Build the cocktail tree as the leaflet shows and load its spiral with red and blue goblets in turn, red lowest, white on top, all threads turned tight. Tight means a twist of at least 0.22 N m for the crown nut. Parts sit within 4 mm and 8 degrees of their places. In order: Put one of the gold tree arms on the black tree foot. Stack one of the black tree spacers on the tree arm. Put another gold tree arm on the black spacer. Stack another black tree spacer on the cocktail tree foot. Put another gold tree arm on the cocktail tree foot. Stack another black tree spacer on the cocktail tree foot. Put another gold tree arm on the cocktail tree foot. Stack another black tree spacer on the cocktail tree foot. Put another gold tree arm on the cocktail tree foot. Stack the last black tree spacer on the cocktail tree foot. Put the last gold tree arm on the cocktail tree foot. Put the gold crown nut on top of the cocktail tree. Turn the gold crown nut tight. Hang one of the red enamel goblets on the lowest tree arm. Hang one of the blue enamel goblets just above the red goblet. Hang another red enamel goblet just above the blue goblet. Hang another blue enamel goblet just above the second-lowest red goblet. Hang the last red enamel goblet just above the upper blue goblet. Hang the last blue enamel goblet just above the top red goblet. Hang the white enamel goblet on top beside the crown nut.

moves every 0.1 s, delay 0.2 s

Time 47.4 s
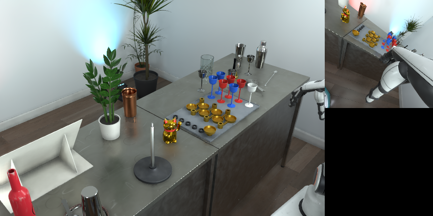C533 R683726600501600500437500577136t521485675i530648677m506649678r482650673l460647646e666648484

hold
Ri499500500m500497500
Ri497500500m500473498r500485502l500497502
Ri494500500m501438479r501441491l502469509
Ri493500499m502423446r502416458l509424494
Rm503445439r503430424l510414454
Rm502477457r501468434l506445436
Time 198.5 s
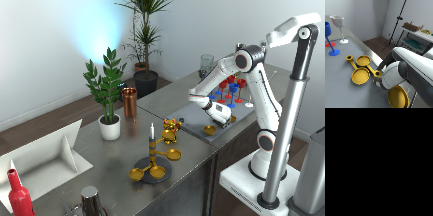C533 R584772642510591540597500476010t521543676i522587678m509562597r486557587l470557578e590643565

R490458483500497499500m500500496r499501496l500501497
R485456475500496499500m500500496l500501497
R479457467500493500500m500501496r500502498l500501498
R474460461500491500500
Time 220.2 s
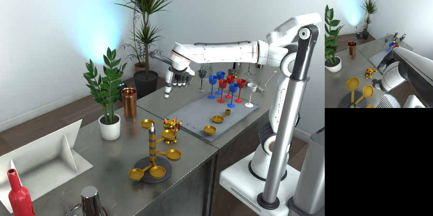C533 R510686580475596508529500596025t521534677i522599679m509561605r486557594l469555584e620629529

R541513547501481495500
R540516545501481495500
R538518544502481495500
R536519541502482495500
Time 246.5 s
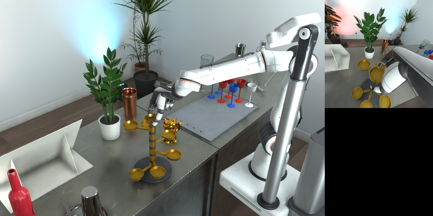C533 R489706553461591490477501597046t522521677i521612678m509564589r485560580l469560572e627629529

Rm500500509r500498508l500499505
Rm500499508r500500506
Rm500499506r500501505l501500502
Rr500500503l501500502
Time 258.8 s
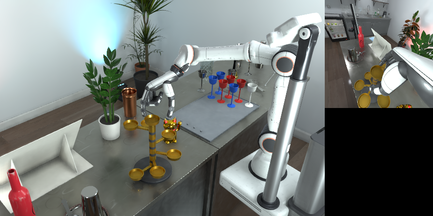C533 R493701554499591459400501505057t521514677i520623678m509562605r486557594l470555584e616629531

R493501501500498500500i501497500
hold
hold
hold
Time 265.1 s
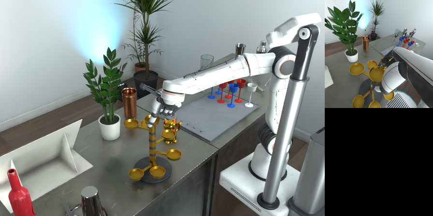C533 R489708552461591511528500596039t520525676i522606678m509564589r485561579l469560572e610630527

hold
R501500500500504500500
hold
hold
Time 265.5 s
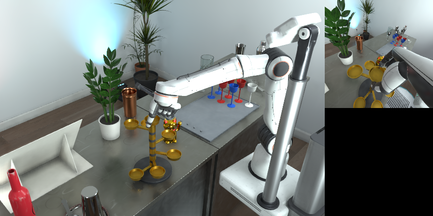C533 R489708552463591516540500592039t521525676i522606678m509564589r485561579l469560572e603631526

R501500500500505500500
R501500500500507500500
R501500500500508500500
R501500500500509500500
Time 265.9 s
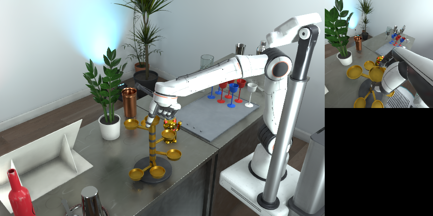C533 R489708552464591518543500590039t522525676i522606678m509564589r485561579l469560572e602631526

hold
hold
hold
Rt504513498i500487498
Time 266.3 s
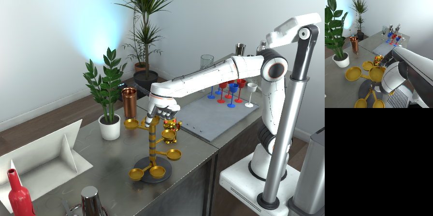C533 R489708552465591520549500587039t522525676i522606678m509564589r485561579l469560572e599632525

Rt499500500i500500501
Rt500499500i500501500
Rt500499500i500501500
Rt501499500i500502499
Rt501498500i500502500
Rt501492500i500509500m500498506r500498505l501498504
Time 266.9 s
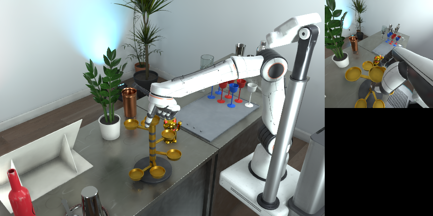C533 R489708552465591520550500587042t521523676i522608678m509564589r485561579l469560572e599632525

Rt500490500i500510500m500497510l500499505
Rt500493500i500507500m500497511r500498510l500498505
Rt500498500m500500509r500498507l501497505
Rm500501506r500500505l502497505
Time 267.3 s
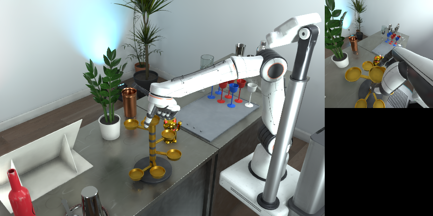C533 R489708552465591520550500586052t522516676i522616678m509562594r485559583l469558575e598632525

Rm500501504r500500503l501500504
Rr500500503l501500502
Rl500500503
R501496500m500500501r500499502
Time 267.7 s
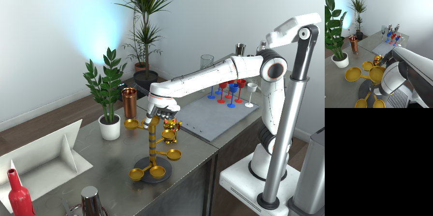C533 R489708552465591520550500586055t522514676i522619678m509562604r486558591l470556581e598632525

R501490501
R501485501
R501481501
R500484500
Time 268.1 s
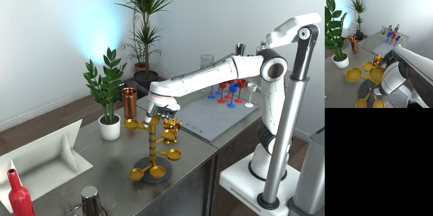C533 R489706552465591520550500587055t522514676i522619678m509562605r486557594l469556584e599632525

R501492500
hold
hold
R496494499498498498500
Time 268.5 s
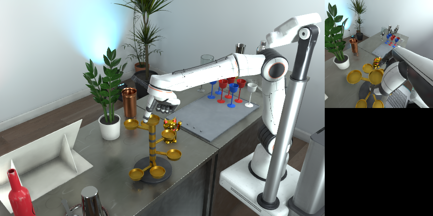C533 R489701552465591520550500586055t522514676i522619678m509562605r486557594l469556584e599632525

R489488498496496495500
R484486504495494492500
R481491513495491489500
R477503519493488485500
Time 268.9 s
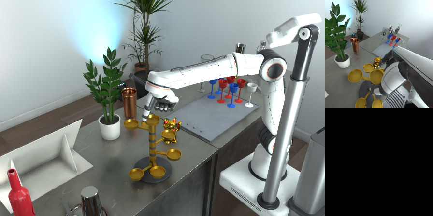C533 R487698551468593517548501588055t522514676i522619678m509562605r486557594l469556584e597632525

R474517520492486482500
R472526518493485481500
R474529513495485481500
R477529509497486483500
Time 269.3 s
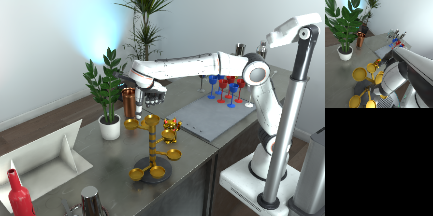C533 R478700557489599504533500595055t522514676i522619678m509562605r486557594l469556584e582638527

R481529507498489487500
R488526504498493492500
R493522501499495496500
R496511496500498499500
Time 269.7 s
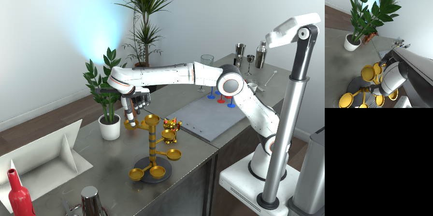C533 R468713562516599498513500599055t522514676i522619678m509562605r486557594l469556584e562650529

R497503492
R496498491
R496499491
R496499491
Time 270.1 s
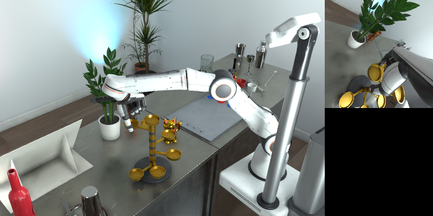C533 R465719561521598497510500600055t522514676i522619678m509562605r486557594l469556584e557655529

R496499492
R498499495
R501499498500499500500
R505498503i500495499
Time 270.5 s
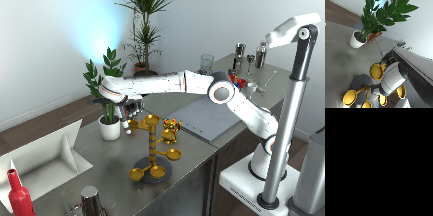C533 R463719557521598498510500600057t522514676i521622678m509562605r486557594l469556584e555657527

R507497508
R509496511i500496500
R509496511
Ri500501500
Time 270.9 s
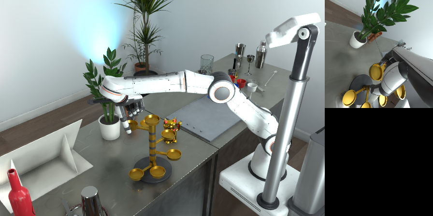C533 R464719558521598498509500600055t522514676i521618677m509562605r486557594l469556584e556656528

Ri500502500
hold
R502499500
R502497501
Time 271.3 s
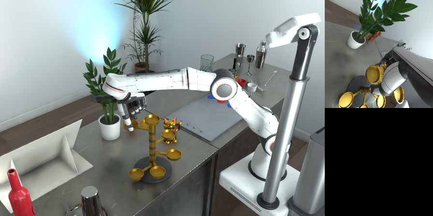C533 R466718561521598498509500600055t522514676i521618678m509562605r486557594l469556584e558654529

R502487501
R502476501
R505465504
R510461509
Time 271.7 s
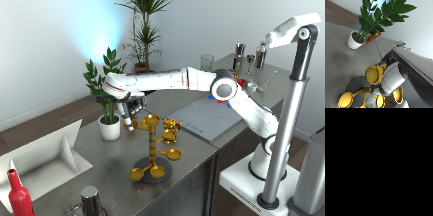C533 R466716561521598498509500600055t522514676i521619678m509562605r486557594l469556584e558654529

R520462521
R530468532
R537478541
R540490544
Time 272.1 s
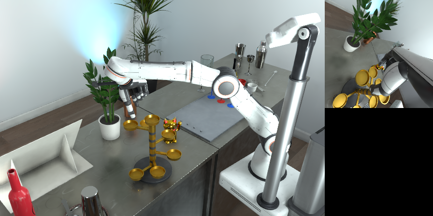C533 R470701566520598498509500600055t522514676i521619678m509562605r486557594l469556584e561651530

R541499545
R541504545
R541507546501501500500
R540509545
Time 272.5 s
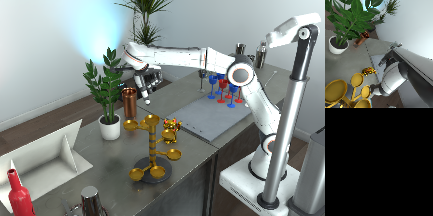C533 R488696587521598497509501600055t522514676i521619678m509562605r486557594l469556584e580639537

R540511545
R540512545501501499500
R540512545
R540513545
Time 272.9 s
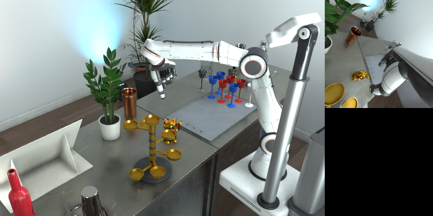C533 R503699605521598497509501600055t522514676i521619678m509562605r486557594l469556584e589635539

R539513544501501500500
R539513545
R539513545501501499500
R540513545
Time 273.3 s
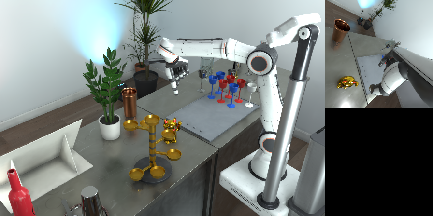C533 R520705624522598496511501599055t522514676i521619678m509562605r486557594l469556584e597633542

R539513545502501500500
R539513545502501500500
R539512545
R539512546501501499500
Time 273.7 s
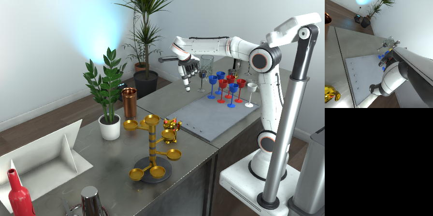C533 R539712647523597496512501599055t522514676i521619678m509562605r486557594l469556584e601633547

R539512546
R539512546502501500500
R540511546502501500500
R539510545502501499500
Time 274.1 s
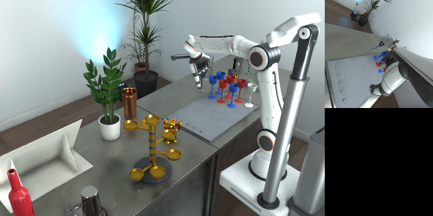C533 R553717664524597495513502599055t522514676i521619678m509562605r486557594l469556584e601635553

R539510546502501499500
R538511546
R539510547502501500500
R539510546
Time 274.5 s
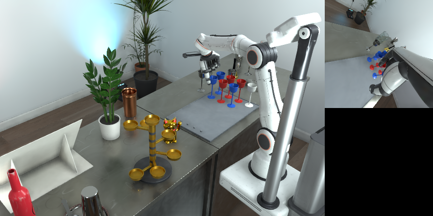C533 R570721684524597495514502599055t522514676i521619678m509562605r486557594l469556584e601638564

R537510544
R534511542502500499500t500504500i500497500
R529513536t500503500l501500500
R523515528t500511500i501489500m500500497r500501497l501500498
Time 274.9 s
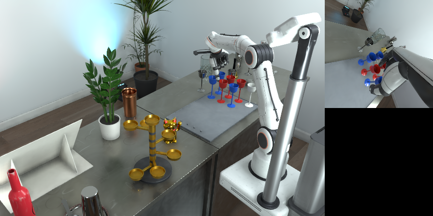C533 R587726704524597495515502599055t522514676i521619678m509562605r486557594l469556584e603645577

R515516518t500501500i500499500m500501500r500501500l501500500
R508516510502501500500t500510500i500491500m500500498r500500498l500500499
R502510504t500498500i500502500m500500502r500500502l500500501
Rl500500501
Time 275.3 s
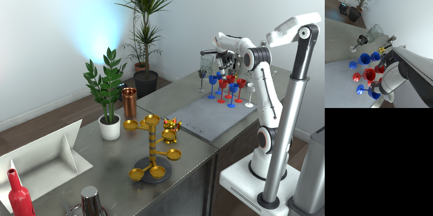C533 R597732717525597495516501599044t522521676i522611678m509562604r486557592l470556583e605653587

Ri500504500
hold
hold
hold
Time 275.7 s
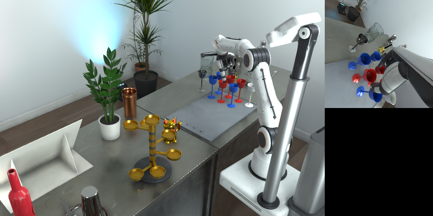C533 R598735718525597496516500599046t522520676i522613678m509562606r486557594l470556584e605654588

R500499498
R499499497
R499499498
hold
hold
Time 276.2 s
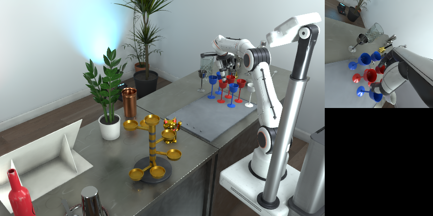C533 R597735718525597496516500599047t522520676i522613678m509562606r486557594l470556585e605653588

hold
R500505499
R499512499500499500500
R499517499
R500515499
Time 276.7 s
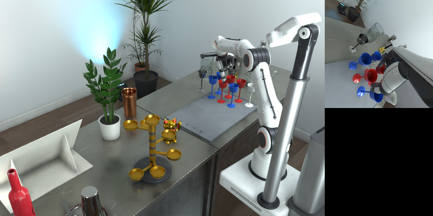C533 R597737718525597496516500599047t522520676i522613678m509562606r486557594l470556585e605654588

R501514498500500500500
R501512498t500505500i500497500
R500509499t500507500i500495500
R500507499
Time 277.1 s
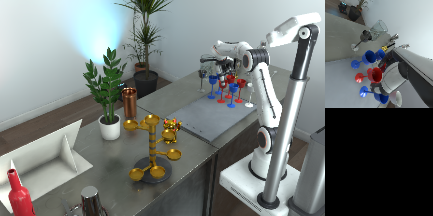C533 R597744718525597496515500599046t522520676i522613678m509562606r486557594l470556585e605655590

Rt500505500i500495500
R500500499i500495500
Rt500503500i500495500
Rt500504500i500495500
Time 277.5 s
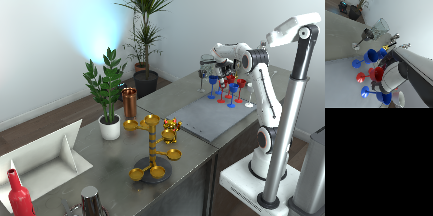C533 R597747718525597496516500599036t522527677i522607678m509562606r486557594l470556585e604656591

Rt500504500i500495500
Rt500499500i500495500
Rt500502500i500498500r500500499
Rt500506499i500495499m500500497r500500497l501500498
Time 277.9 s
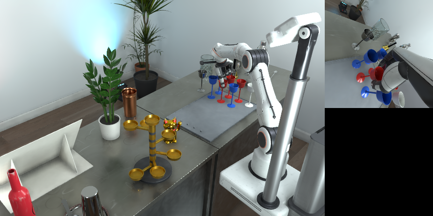C533 R597747718525597496515500599031t522530677i522602678m509562606r486557594l470556585e604656591

R501498498t500512498i500493498m500499495r500500496l501501496
R501490499i501492498r500500496
R499481498t500511498i501490498m500500495r500500496l501501496
R492475491500499500500m500500495r500500496l501501497
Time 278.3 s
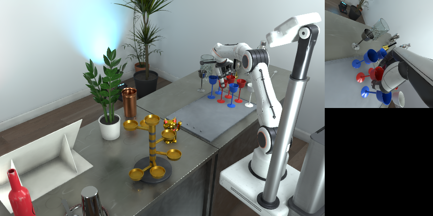C533 R597745718525597496515500599029t522531676i521602678m509561601r486557590l470556581e605656590

R483472482r500501496l501501497
R474468473500498500500m500500496r500501496l500501497
R469467468500497501500m500500496r500501496l500500497
R467465464499497501500m500500496r500501496l500501497
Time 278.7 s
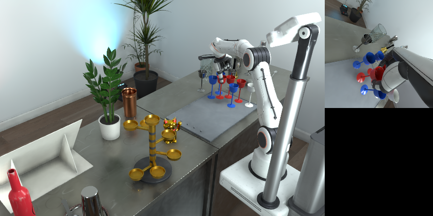C533 R592736713525597497514500599029t522531676i521601678m509561596r486558586l470558578e604652586

R466464462499497502500m500501496r500501496l500501497
R466465460499496502500
R467465459499496502500m500502498r499502498l500501498
R466465459498496502500
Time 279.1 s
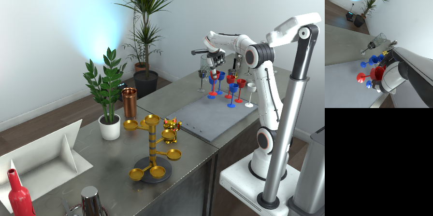C533 R577721698523597499509499600029t522531676i521601678m509562591r486559581l469559574e603642572

R467466459498496502500
R467467459498496503500
R468467458499496503500
R468466457499495503500
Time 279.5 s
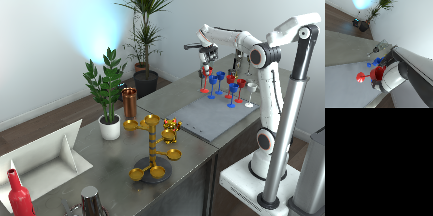C533 R563707680521598500503499600030t522531676i521601678m509563590r486560580l469560572e604636559

R468467457498495503500
R468468457498495503500
R468469456498495503500
R469469455498495503500
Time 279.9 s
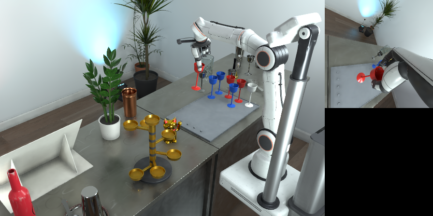C533 R547691660516599502495499600030t522531676i521601678m509563590r486560580l469560572e607632545

R469470455498495503500
R469470455498495503500
R469471454498495504500
R470473454498495504500
